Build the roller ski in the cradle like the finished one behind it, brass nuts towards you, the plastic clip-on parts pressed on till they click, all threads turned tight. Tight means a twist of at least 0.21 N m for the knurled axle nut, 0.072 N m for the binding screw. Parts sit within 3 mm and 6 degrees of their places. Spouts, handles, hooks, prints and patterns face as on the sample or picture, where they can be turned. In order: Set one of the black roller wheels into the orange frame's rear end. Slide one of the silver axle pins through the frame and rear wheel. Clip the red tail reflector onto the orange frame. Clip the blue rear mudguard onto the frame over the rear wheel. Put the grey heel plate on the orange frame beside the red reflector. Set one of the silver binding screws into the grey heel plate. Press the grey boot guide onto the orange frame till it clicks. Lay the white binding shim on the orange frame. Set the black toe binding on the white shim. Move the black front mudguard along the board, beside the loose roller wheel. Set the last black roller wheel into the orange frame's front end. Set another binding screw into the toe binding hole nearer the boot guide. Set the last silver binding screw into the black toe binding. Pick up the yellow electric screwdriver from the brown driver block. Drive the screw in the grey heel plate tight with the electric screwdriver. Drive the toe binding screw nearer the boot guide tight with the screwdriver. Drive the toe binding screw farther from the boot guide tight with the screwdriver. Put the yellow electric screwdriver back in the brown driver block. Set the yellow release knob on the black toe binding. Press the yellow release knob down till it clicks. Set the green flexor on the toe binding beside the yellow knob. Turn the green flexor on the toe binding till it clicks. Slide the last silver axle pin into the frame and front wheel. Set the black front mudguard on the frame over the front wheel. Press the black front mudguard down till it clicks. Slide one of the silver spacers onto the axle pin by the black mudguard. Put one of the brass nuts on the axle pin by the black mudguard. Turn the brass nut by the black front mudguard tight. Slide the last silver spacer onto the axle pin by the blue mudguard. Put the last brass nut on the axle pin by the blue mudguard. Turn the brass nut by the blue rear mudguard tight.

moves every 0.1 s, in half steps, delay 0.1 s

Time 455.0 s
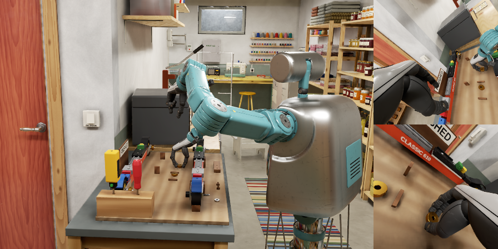C512 R495645701500600500408500539020t515528624i524562626m506565625e588590711 L490568629489598514558518421022t515479624i516427626m506457574e520554537

Rt501512497m500494498
hold
Rt501513497
Ri499492498
R500494500
R500486500
R500470500499502502500
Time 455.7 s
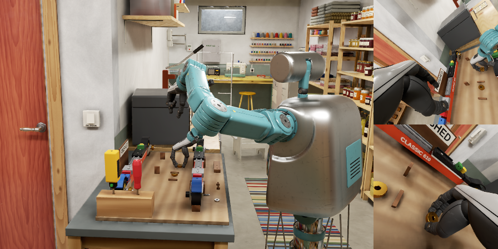C512 R495644700500600500408500539020t515528624i525561626m506564625e588590711 L490568629489598514558518421022t515479624i516427626m506457574e520554537

R500452500497504503500
R501436503493508508500
R503426503489512515500
R503418503484518522500e522476541
R504416501481520525500e523476539
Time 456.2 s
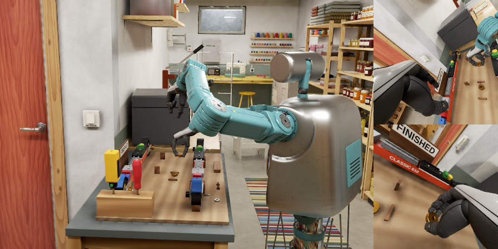C512 R495629701491599494411495546020t515528624i525561626m506564625e590585716 L490568629489598514558518421022t515479624i516427626m506457574e520554537

R508418502479520525500
R509422505479520525500
R521442513481520525500
R537468523481520525500
R554496535481520525500t502514497
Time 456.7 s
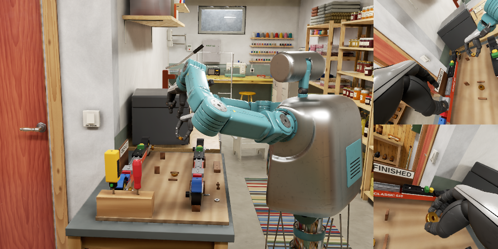C512 R497610702466592481424485563020t515528624i525561626m506564625e597582726 L490568629489598514558518421022t515479624i516427626m506457574e520554537

R567514541481520525500e579546555
R574524545482520523500e588550552
R574526543479520525500e591552543
R572526543479520525500 L500500500
R571524540481520525500
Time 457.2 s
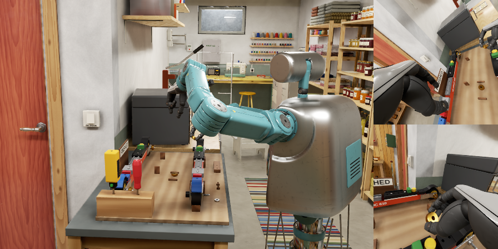C512 R514614713442577475441482579020t515528625i525561626m506564625e618595740 L490568629489598514558518421022t515479624i516427626m506457574e520554537

R565524538482520523500
R556522533481520525500
R548520528481520525500
R542518524481520525500e559536492
R539516523479520525500e554532488
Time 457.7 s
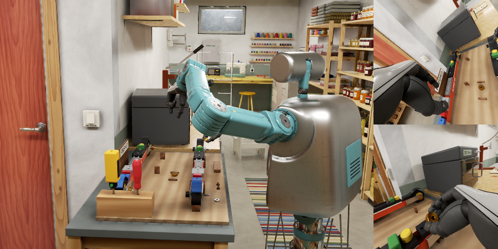C512 R529619722421557476461485591020t515528625i525561626m506564625e640608742 L490568629489598514558518421022t515479624i516427626m506457574e520554537

R539516521479520525500e552534483
R541516522481522525500e551536481
R541516522481522525500
R539518521481520525500
R537516521481520525500
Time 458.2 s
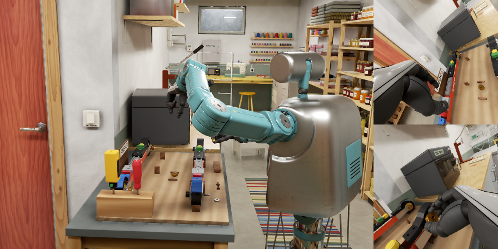C512 R539622728407533484481495598020t515528625i525561626m506564625e654616738 L490568629489598514558518421022t515479624i516427626m506457574e520554537

R537516521481520525500e541542459
R537516521481522525500e540550448
R538518519481522525500e538550441
R536516520482520523500e534548440
R530514516485516520500t503514496i498492497e527540444
